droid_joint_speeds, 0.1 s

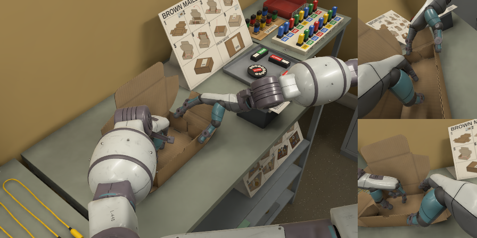R joints 67 51 -65 116 23 -41 103, 703 -62 64, 17 70 -70, 98 -21 3, 107, tips 27 11 154, 31 136 150, 5 141 149. L joints 93 40 -84 91 84 -46 -19, 751 52 23, 1 0 -100, -41 91 0, 27, tips 21 -24 153, 22 -87 154, 8 -54 92. Torso joints 467. Base. Camera 141 670 952, 48 -56 -68, -76 -65 0

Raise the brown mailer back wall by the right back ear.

[-0.02, 0.02, 0.01, 0.05, -0.03, -0.01, 0.02, 0.23, 0.000, 0.000, 0.000, 0.000, 0.000, 0.000, 0.000, 0.000, 0.000, 0.20, 0.12, 0.11, 0.20, 0.19, -0.24, -0.04, 0.79, 0.000, 0.000, 0.000, -0.001, -0.010, -0.002, 0.000, 0.000, 0.000, 0.003, 0.000, 0.000, 0.00]
